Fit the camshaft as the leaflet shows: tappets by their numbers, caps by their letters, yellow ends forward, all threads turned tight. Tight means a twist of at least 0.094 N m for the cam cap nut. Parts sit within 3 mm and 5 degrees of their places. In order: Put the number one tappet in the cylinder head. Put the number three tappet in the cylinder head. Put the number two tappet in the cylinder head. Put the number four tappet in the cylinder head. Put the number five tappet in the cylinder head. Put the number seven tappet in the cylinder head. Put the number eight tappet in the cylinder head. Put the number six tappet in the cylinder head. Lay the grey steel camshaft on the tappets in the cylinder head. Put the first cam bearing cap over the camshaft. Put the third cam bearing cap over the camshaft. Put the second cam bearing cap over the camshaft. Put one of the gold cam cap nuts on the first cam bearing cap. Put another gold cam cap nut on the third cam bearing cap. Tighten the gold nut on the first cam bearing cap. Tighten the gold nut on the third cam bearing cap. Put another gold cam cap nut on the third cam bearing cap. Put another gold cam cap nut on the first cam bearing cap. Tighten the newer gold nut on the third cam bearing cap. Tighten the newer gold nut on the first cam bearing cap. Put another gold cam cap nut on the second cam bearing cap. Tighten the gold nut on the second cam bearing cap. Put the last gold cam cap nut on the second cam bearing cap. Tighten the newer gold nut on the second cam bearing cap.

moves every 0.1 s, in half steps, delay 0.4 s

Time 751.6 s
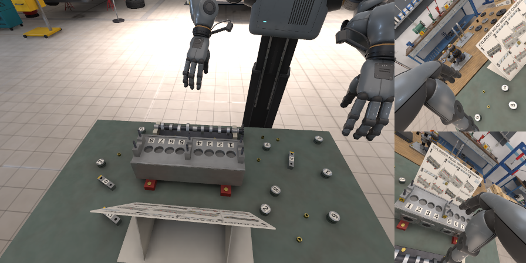C544 R503589418500600501465501406096t517487622i529606624m506607625r482607621e496475502 L596578346500600500534500594096t517513622i529394624m506393625r482393621e669577412

hold
B500500498
B500500491
B500500482
B500500472
R496500502 B500500464
L496498502 B500500457
L496498502 B500500450
L497500501 B500500444
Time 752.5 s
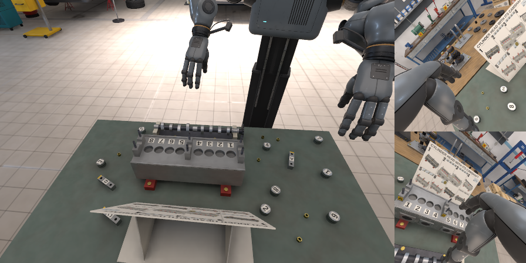C544 R501589421500600501463501407096t517487622i529606624m506607625r482607621e496475504 L593578346500600500536500593096t517513622i529394624m506393625r482393621e667577410

B500500438
R499500502 B500500433
B500500428
B500500424
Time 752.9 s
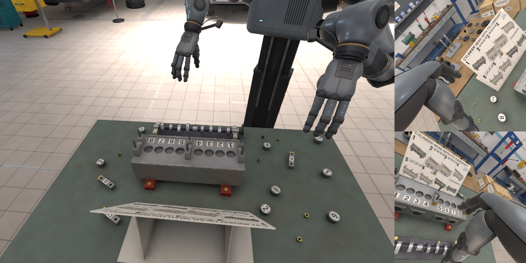C544 R490589436500600501450501414096t517487622i529606624m506607625r482607621e498475522 L569578350500600500549500587096t517513622i529394624m506393625r482393621e650577400

R501500503 L499498502 B500500421
B500500419
B500500418
B500500418
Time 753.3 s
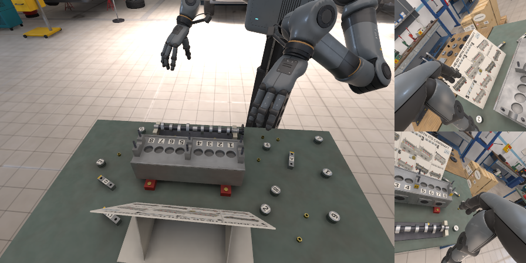C544 R479589461501600501433501426096t517487622i529606624m506607625r482607621e505475543 L538578359500600500566500575096t517513622i529394623m506393625r482393621e627577392

B500500419
B500500421
L502500501 B500500424
B500500427
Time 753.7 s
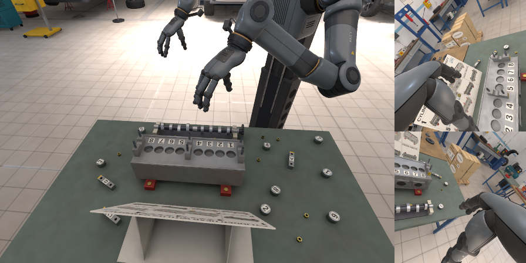C544 R473589488501600500418501442096t517487622i529606624m506607625r482607621e514475560 L509578376500600500581500559096t517513622i529394624m506393625r482393621e606577389

B500500432
B500500438
B500500444
B500500450
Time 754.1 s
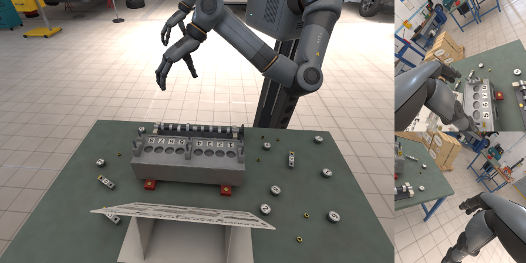C544 R473589519501600500407501463096t517487622i529606624m506607625r482607621e531475579 L482578401500600500593500538096t517513622i529394623m506393625r482393621e579577391

R499500497 B500500458
L501500498 B500500466
L502500497 B500500474
B500500482
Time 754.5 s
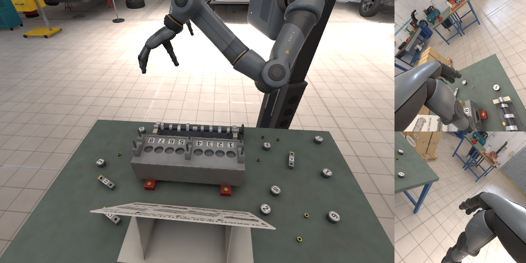C544 R480589545501600500401501484096t517487622i529606623m506607625r482607621e551475593 L463578429500600500599500517096t517513622i529394623m506393625r482393621e554577398

R500498496 L500500496 B500500491
B502500498
B510500501
B521500501
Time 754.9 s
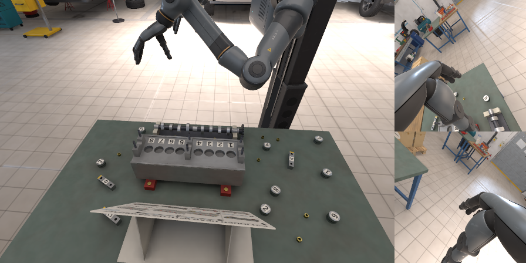C544 R485589557501600500400501494096t517487622i529606624m506607625r482607621e559476597 L457578443500600500600500507096t517513622i529394623m506393625r482393621e546577403

B531500500
B540500500
B548500500
B555500500
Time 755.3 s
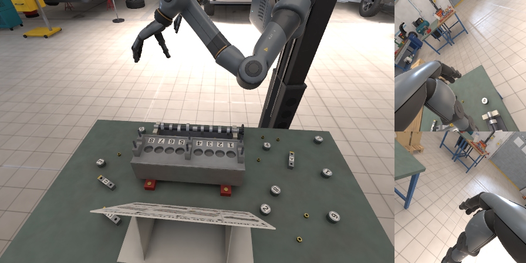C544 R485588557500600500400500495096t517487622i529606624m506607625r482607621e557475597 L456577443500600500600500506096t517513622i529394624m506393625r482393621e544577403

B560500500
B563500500
B564500500
B564500500
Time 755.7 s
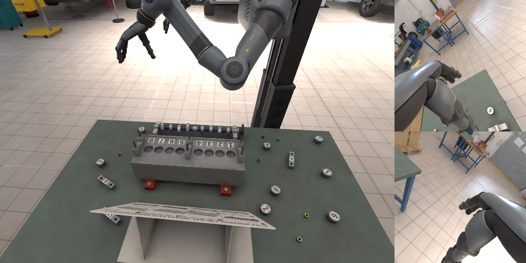C544 R467589556501600500400501495096t517487622i529606624m506607625r482607621e540475596 L438578442500600500600500506096t517513622i529394623m506393625r482393621e527577402

B561500500
B557500500
B551500500
B543500500
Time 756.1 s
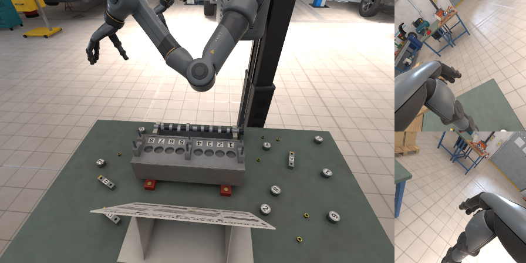C544 R440589555501600500400501495096t517487622i529606623m506607625r482607621e513475594 L410578441500600500600500506096t517513622i529394624m506393625r482393621e500577400

B534500500
B524500500
B514500500
B505500501
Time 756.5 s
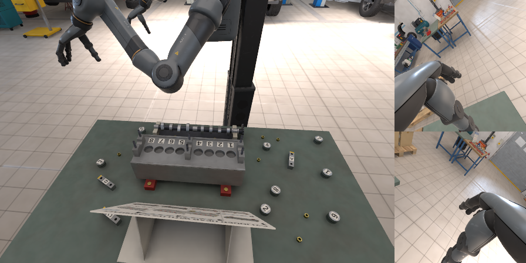C544 R413589553501600500400501495096t517487622i529606623m506607625r482607621e488475593 L384578439500600500600500506096t517513622i529394623m506393625r482393621e474577399

B501500505
B500500512
B502500521
L498502496 B503500529
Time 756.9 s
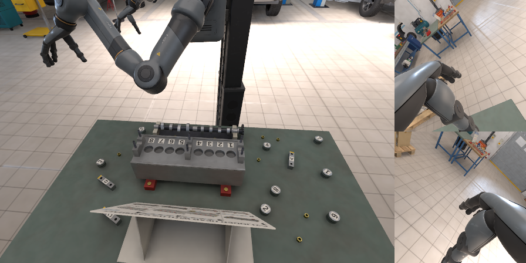C544 R402589553501600500400501495096t517487622i529606623m506607625r482607621e476475592 L373578439500600500600500506096t517513622i529394623m506393625r482393621e463577398

B504500536
B505500542
B506500548
B506500553
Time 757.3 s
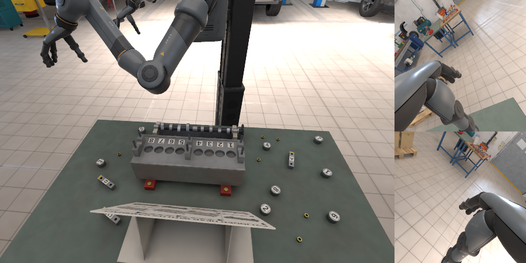C544 R400589548501600500400501490096t517487622i529606623m506607625r482607621e470475590 L376577433500600500599500511096t517513622i529394623m506393625r482393621e467577395

R501500498 L503500499 B507500559
R499500497 L501500498 B507500564
B508500569
B509501573
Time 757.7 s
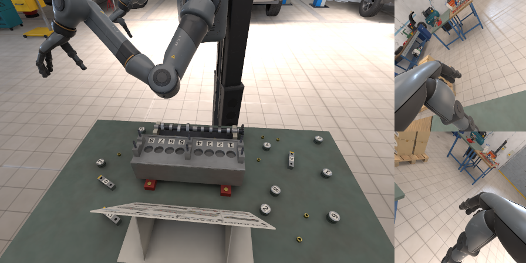C544 R393589534501600500402501479096t517487622i529606623m506607625r482607621e459475584 L382578417500600500598500522096t517513622i529394623m506393625r482393621e476577390

B509501577
B509501579
L503500499 B509501581
B510501583
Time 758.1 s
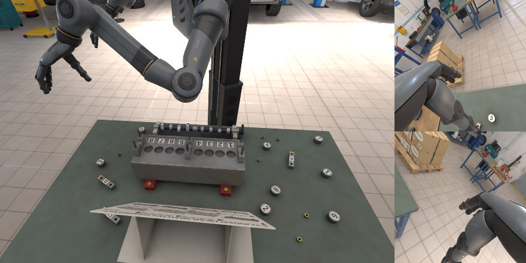C544 R385589509501600500408501461096t517487622i529606623m506607625r482607621e440475571 L397578392500600500592500540096t517513622i529394623m506393625r482393621e494577384

R501500498 B510501584
R501500498 B510501583
B509501583
B509501582
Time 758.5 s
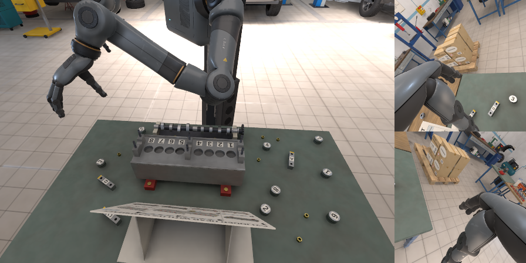C544 R382589472501600500422501438096t517487622i529606623m506607625r482607621e417475543 L425578362500600500578500563096t517513622i529394623m506393625r482393621e524577381

B509501580
B509501577
B509501574
B508501570
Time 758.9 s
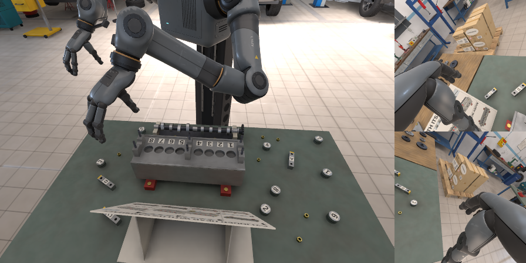C544 R388589437501600501440501420096t517487622i529606623m506607625r482607621e404475516 L457578342500600500559500581096t517513622i529394623m506393625r482393621e549577386

B508501565
B507501560
B506501555
L499498502 B505501549
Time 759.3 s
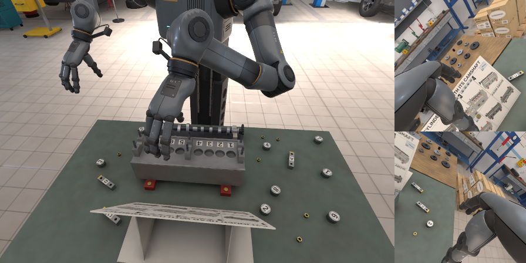C544 R400589412500600501458501409096t517487622i529606623m506607625r482607621e399475495 L487578333500600500541500591096t517513622i529394623m506393625r482393621e565577393

B505501543
R498500503 B505501537
L497500501 B504501530
B502501523
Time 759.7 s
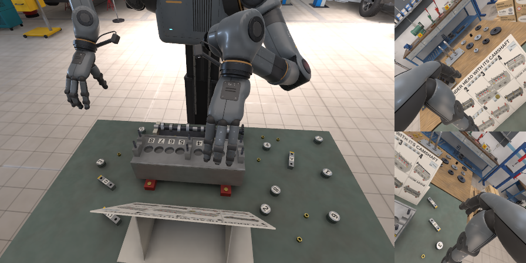C544 R415589390500600501476501403096t517487622i529606623m506607625r482607621e399475472 L516578330500600500523500597096t517513622i529394623m506393625r482393621e580577403

B501501516
R498498503 L496498502 B501500509
L497498501
hold
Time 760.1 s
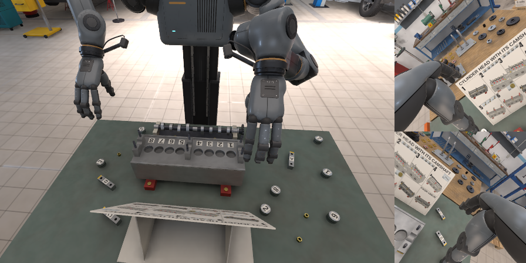C544 R426589379500600501487501401096t517487622i529606623m506607625r482607621e400475458 L533578330500600500512500599096t517513622i529394623m506393625r482393621e589577411

hold
hold
hold
hold
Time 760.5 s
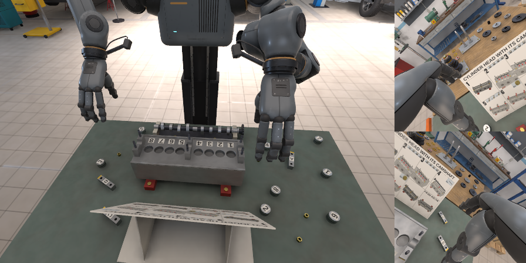C544 R429589377500600501491501400096t517487622i529606623m506607625r482607621e401475455 L537578331500600500508500600096t517513622i529394623m506393625r482393621e591577413

L498498499
L494494494496502500500
L489488487489504498500
L484480479482506499500e504490493
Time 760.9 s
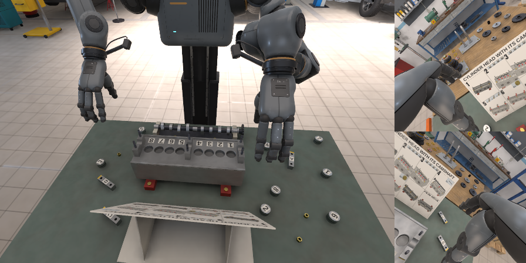C544 R429589377500600501490501400096t517487622i529606623m506607625r482607621e401475455 L537578331500600500508500600096t517513622i529394623m506393625r482393621e591577413

L479472473478508498500e506486490
L472462469473510498500e505482487
L464454467467512497500e505480487
L460446465462516494500e508478486
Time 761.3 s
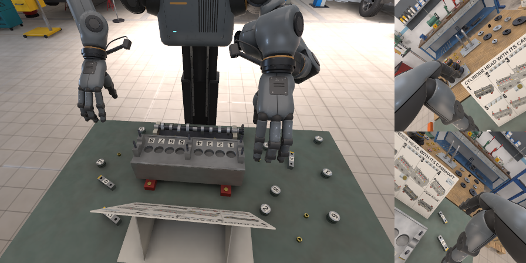C544 R429589377500600501490501400096t517487622i529606623m506607625r482607621e401475455 L535575328501600492511508599096t517513622i529394623m506393625r482393621e591576412

L458438466455518490500e511474486
L460428469446520485500e518470490
L468424476442522480500e524466495
L480430486442518473500e531466502
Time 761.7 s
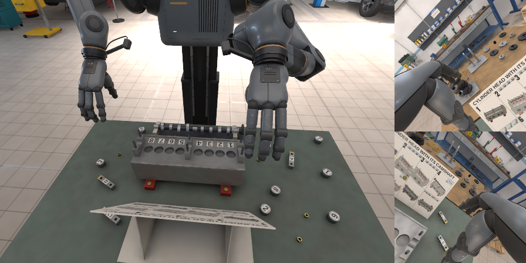C544 R429589377500600501490501400096t517487622i529606623m506607625r482607621e401475455 L529567321502596472519527594096t517513622i529394623m506393625r482393621e592572409

L491440499443516466500e535466507
L496450511445516460500e540466515
L494460522447516457500e540464519
L485472533447520452500e539460521
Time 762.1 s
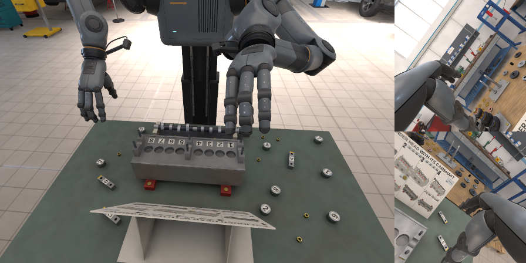C544 R429589377500600501490501400096t517487622i529606623m506607625r482607621e401475455 L521550313507577436538557572096t517513622i529394623m506393625r482393621e595565407

L473488542449524444500e538462522
L458506552452532432500e534456520
L438528561450542415500e530448516
L424552566449548398500e522446506
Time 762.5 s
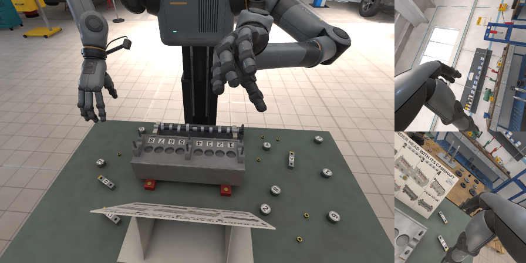C544 R429589377500600501490501400096t517487622i529606623m506607625r482607621e401475455 L519538316515539409565565539096t517513622i529394623m506393625r482393621e603558409

L425570565448550388500
L439584559448552388500
L461598554450554389500
L485610549453556391500
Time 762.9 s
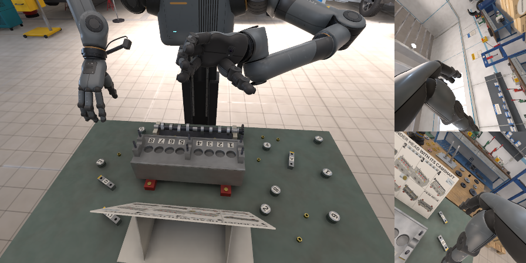C544 R429589377500600501490501400096t517487622i529606623m506607625r482607621e401475455 L507540328498496400597523498096t517513622i529394623m506393625r482393621e611548413

L513616545457556393500e500462496
L541620536460556395500e500456496
L567614528465556398500e501460498
L590608521472554402500e500462500
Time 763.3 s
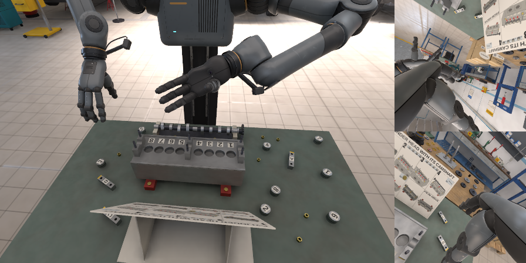C544 R429589377500600501490501400096t517487622i529606623m506607625r482607621e401475455 L494559342448480417572437470096t517513622i529394623m506393625r482393621e613537412

L608596513479552406500
L620580509486548410500
L631564506493544414500
L636546502499538420500e500472504
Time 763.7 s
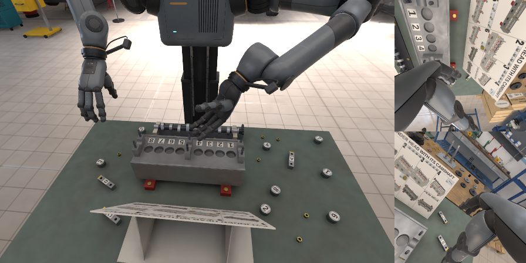C544 R429589377500600501490501400096t517487622i529606623m506607625r482607621e401475455 L504587350415515449493402482096t517513622i529394623m506393625r482393621e613529412

L634528501503534425500e500472504
L627514501506528431500e500480504
L619502503509522438500e500480504
L606494505512518444500e497482501
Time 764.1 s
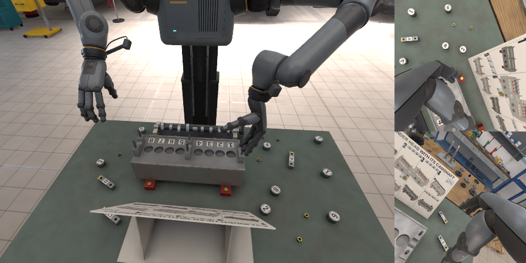C544 R429589377500600501490501400096t517487622i529606623m506607625r482607621e400475455 L533605353429566474431428506096t517513622i529394623m506393625r482393621e614523414

L592488506512514452500e499486502
L579486505512510460500e499490502
L564486505509508468500e499492502
L548486505508506475500
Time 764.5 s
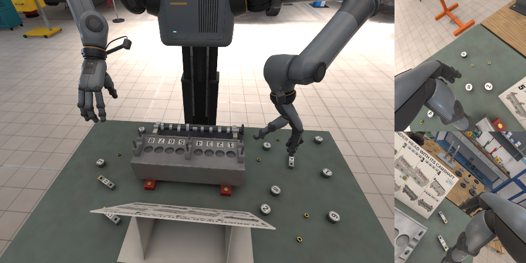C544 R429589377500600501490501400096t517487622i529606623m506607625r482607621e401475455 L565609354471595490406473521096t517513622i529394623m506393625r482393621e614517416

L533490503506502482500
L520494502503500490500
hold
hold
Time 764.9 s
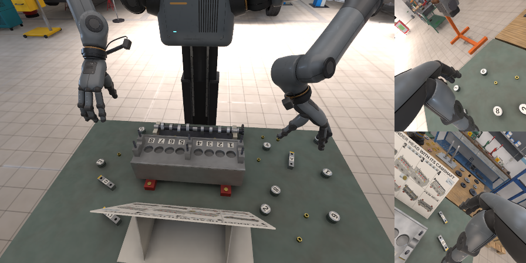C544 R429589377500600501490501400096t517487622i529606623m506607625r482607621e401475455 L580606355493600498404494526096t517513622i529394623m506393625r482393621e615515417

hold
hold
R500496500499496502500 L500500500
R500492496498488503500
R500486493494480506500
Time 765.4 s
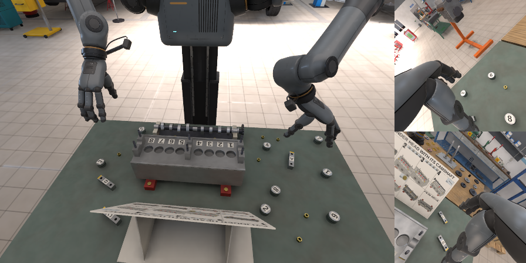C544 R429589377500600501490501400096t517487622i529606623m506607625r482607621e401475455 L584605355500600500404500526096t517513622i529394623m506393625r482393621e615514417

R496480491492470509500
R496474491492460514500
R496472491490452517500
R496470491487444522500
